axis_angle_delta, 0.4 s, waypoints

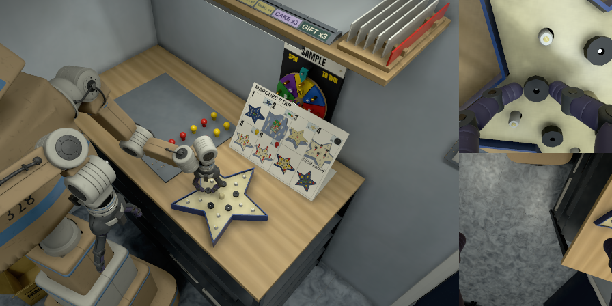R 347 -21 403, 0 0 -100, 0 100 0, 126, tips 0 -74 146, 0 74 147. L 355 390 48, 0 0 -100, 94 35 0, 24, tips 0 20 146, 0 -20 147. Base. Camera 718 -253 1158, -25 58 -77, 91 41 1

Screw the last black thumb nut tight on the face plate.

right position: 0.0 0.0 0.0
left position: 0.0 0.0 -0.3; rotation: -0.01 0.01 -1.00 7.0; gripper: 0.5; thumb: 0.0 -0.6 -0.2; index: 0.0 0.9 -0.3
base: 0.0 0.0 0.0
